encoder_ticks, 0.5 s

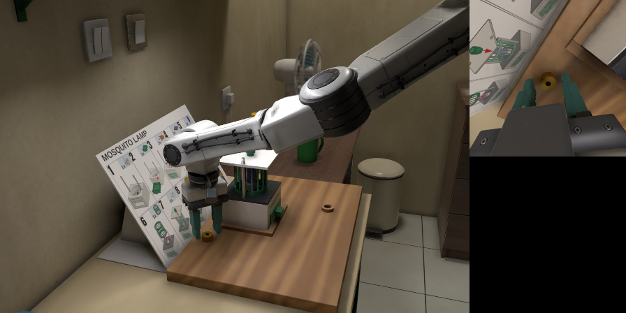R joints -18 61 93 49 -69 -70 33, 879 -138 816, 0 0 -100, -93 -36 0, 42. Torso joints 545. Base. Camera 857 765 1359, -5 -93 -37, -100 6 -3
1845,2745,3104,2608,1264,1254,2421,42,545,0,0,2048

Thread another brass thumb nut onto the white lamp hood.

1857,2740,3117,2580,1250,1276,2432,15,545,0,0,2048
